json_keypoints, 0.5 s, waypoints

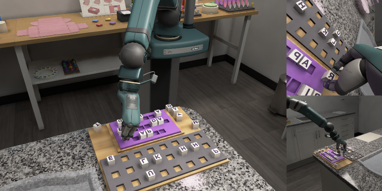R 586 -362 58, -21 -25 -95, 97 -14 -18, 7, tips 16 30 124, 16 60 125, 7 44 68. Base. Camera 1143 -484 561, -80 26 -54, 31 95 0
{"arm": {"points": [611.1, -331.2, 171.3, 573.0, -359.7, 60.3, 599.5, -363.4, 55.4], "thumb": [16.0, 29.7, 124.1], "index": [15.9, 60.2, 125.3], "middle": [6.7, 43.5, 68.2]}, "base": [0.0, 0.0, 0.000]}

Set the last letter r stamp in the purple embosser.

{"arm": {"points": [610.5, -330.8, 160.1, 571.7, -359.7, 49.3, 600.2, -363.7, 44.2], "thumb": [16.1, 27.5, 124.3], "index": [15.7, 62.6, 125.7], "middle": [6.7, 43.4, 68.8]}}
